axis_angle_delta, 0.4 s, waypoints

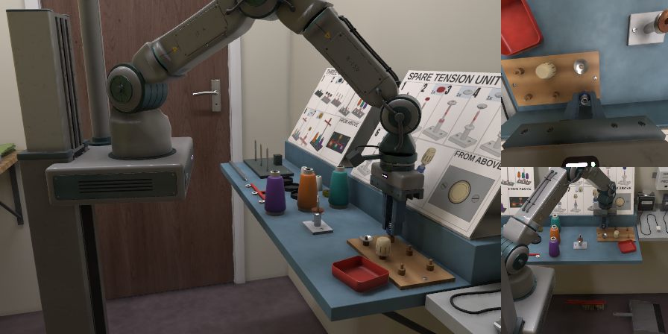R 590 -281 41, 0 1 -100, -17 98 1, 20. Base. Camera 255 -1034 365, 7 97 -25, 100 -7 -1

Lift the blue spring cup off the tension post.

position: 0.0 0.0 -0.6; gripper: 0.0
base: 0.0 0.0 0.0
